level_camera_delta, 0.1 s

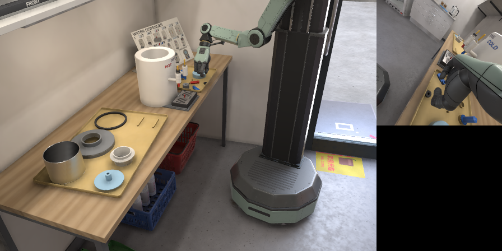R 64 818 1771, -1 100 -4, -36 -5 -93, 17, tips 22 31 129, 23 81 131, 8 53 89, -13 48 79. Base. Camera 1683, -2 55 83, 100 4 0

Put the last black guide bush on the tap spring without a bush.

R496525511501499500501t500500500i500500500m500500500r500500500 B500500500
